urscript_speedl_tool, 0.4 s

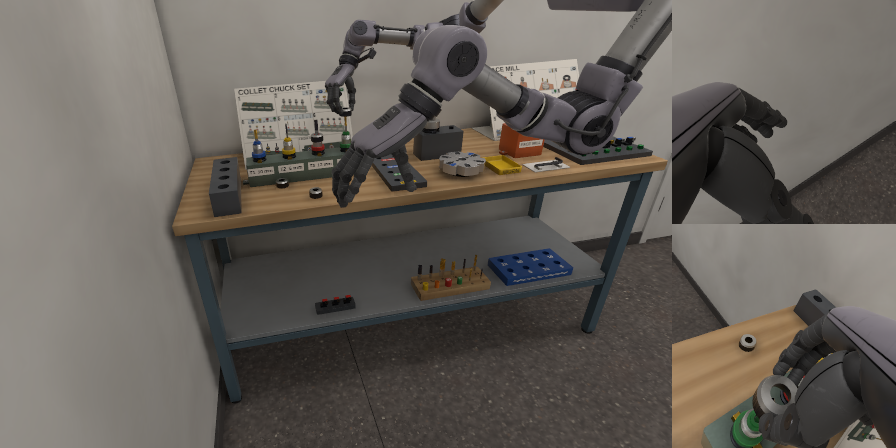R 14 316 1324, 14 98 -16, -76 0 -65, 35, tips 15 21 124, 23 71 125, 5 71 125, -12 43 55, -28 40 50. L 51 272 588, 0 100 0, 99 0 17, 96, tips 15 12 123, 26 -105 124, 5 -106 125, -16 -106 122, -40 -102 103. Base. Camera 1357, -2 49 87, 100 5 0

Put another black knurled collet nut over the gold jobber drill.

speedl(in_tool([-0.019, 0.000, 0.085, 0.00, 0.00, 0.00]), a=5) # right
rq_move(201) # right
set_thumb([0.000, 0.000, 0.000]) # right
set_index([0.000, 0.000, 0.000]) # right
set_middle([0.000, 0.000, 0.000]) # right
set_ring([0.000, 0.000, 0.000]) # right
set_little([0.000, 0.000, 0.000]) # right
speedl(in_tool([0.000, 0.000, 0.000, 0.00, 0.00, 0.00]), a=5) # left
rq_move(0) # left
set_thumb([0.000, 0.000, 0.000]) # left
set_index([0.000, 0.000, 0.000]) # left
set_middle([0.000, 0.000, 0.000]) # left
set_ring([0.000, 0.000, 0.000]) # left
set_little([0.000, 0.000, 0.000]) # left
set_base([0.000, 0.000, 0.000])
